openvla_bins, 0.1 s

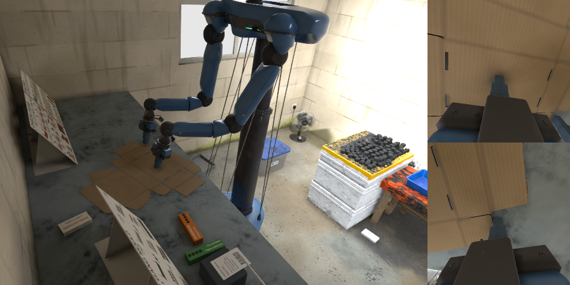R -401 -8 1648, -21 91 36, -79 -38 48, 0. L -293 119 1453, -32 82 47, -77 -52 38, 0. Base. Camera 1739, 8 -85 -52

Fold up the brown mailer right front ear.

129 126 126 128 128 128 1 128 128 128 128 128 128 0 128 128 128
